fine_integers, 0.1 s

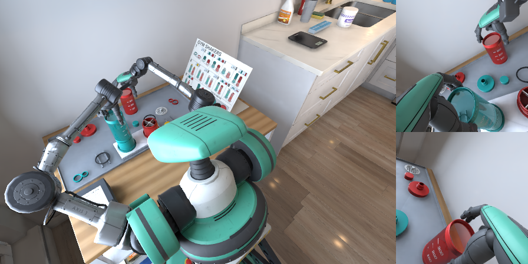R 795 -13 131, 13 13 -98, 69 70 19, 90, tips 15 -6 124, 24 100 125, 7 99 125, -10 40 66, -21 39 59. L 570 114 204, 0 -1 -100, -98 -21 0, 65, tips 17 -6 125, 23 -85 125, 6 -86 125, -11 -43 56, -22 -42 51. Base. Camera -116 193 786, 53 -39 -75, -61 -79 -2
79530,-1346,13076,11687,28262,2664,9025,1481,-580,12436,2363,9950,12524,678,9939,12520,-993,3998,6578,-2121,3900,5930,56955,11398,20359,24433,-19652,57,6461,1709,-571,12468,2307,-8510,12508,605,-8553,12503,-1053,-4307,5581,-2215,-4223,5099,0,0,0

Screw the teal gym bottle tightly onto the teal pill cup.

79631,-1318,13016,11691,28268,2648,9012,1493,-603,12430,2360,9950,12525,677,9956,12520,-997,4004,6594,-2092,3901,5929,56917,11456,19920,19822,-24282,39,5003,1705,-3975,11969,2159,-6813,12325,629,-6901,12218,-1074,-4338,5552,-2146,-4135,5065,-7,-7,-5
